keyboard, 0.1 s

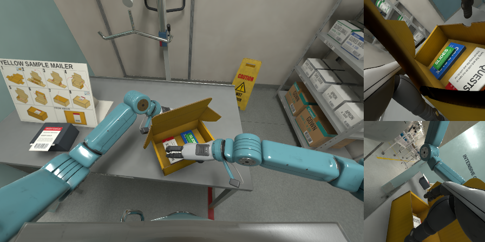R 6 485 215, -34 90 28, -93 -37 3, 96, tips 15 -10 124, 21 102 125, 4 104 125. L -51 528 382, -4 99 13, -95 0 -32, 96, tips 15 10 124, 21 -101 125, 4 -104 125. Base. Head 0 52. Camera 1452, 0 79 61, 100 0 0

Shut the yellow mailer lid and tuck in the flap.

R> d2 f4 s2 q3 l3 x1 L> a1 w1
